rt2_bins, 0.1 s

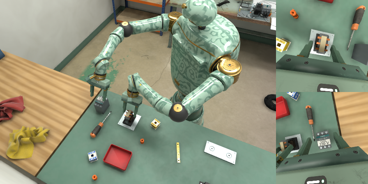R 666 -64 139, 35 29 -89, 64 -77 0, 74. L 528 81 79, 33 28 -90, 63 -77 -1, 60. Base. Camera 699 627 1006, -24 -57 -79, -91 42 -2

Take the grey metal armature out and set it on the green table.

0 128 127 128 128 128 128 149 128 128 128 128 128 128 209 128 128 128
